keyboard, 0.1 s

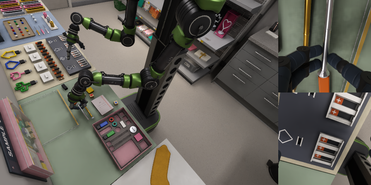R -343 772 869, 0 100 0, 45 0 89, 126, tips 0 -75 146, 12 74 147, -12 74 147. L -233 837 457, 0 100 0, -75 0 -66, 6, tips 0 12 145, 12 -11 147, -12 -11 146. Base. Camera 1730, 13 80 58, 99 -16 0

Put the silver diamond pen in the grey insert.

L> d20 r2 s17 q7 x6
